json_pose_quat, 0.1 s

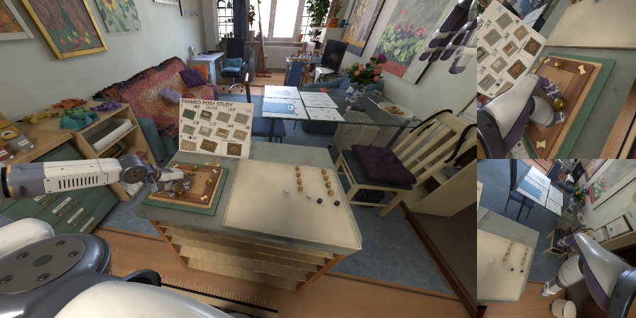R 591 -161 543, 0 0 -100, 100 0 0, 96, tips 15 -12 123, 21 106 124, 4 106 125, -13 107 122, -28 104 102. L 396 431 60, -1 0 -100, -95 30 1, 30, tips 15 -24 124, 23 -69 125, 6 -69 125, -10 -41 65, -22 -40 59. Base. Head 25 41. Camera 127 35 598, 68 32 -66, 42 -91 0
{"right": {"position": [0.591, -0.161, 0.543], "rotation": [0.000, -0.707, -0.707, 0.000], "gripper": 0.096, "thumb": [0.015, -0.012, 0.123], "index": [0.021, 0.106, 0.124], "middle": [0.004, 0.106, 0.125], "ring": [-0.013, 0.107, 0.122], "little": [-0.028, 0.104, 0.102]}, "left": {"position": [0.396, 0.431, 0.060], "rotation": [0.004, 0.592, -0.806, -0.004], "gripper": 0.030, "thumb": [0.015, -0.024, 0.124], "index": [0.023, -0.069, 0.125], "middle": [0.006, -0.069, 0.125], "ring": [-0.010, -0.041, 0.065], "little": [-0.022, -0.040, 0.059]}, "base": [0.000, 0.000, 0.000], "head": [0.433, 0.720]}

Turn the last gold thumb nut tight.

{"left": {"position": [0.397, 0.431, 0.061], "rotation": [0.001, 0.686, -0.728, -0.003], "index": [0.023, -0.070, 0.125], "middle": [0.006, -0.070, 0.125], "ring": [-0.010, -0.040, 0.065], "little": [-0.021, -0.039, 0.058]}}
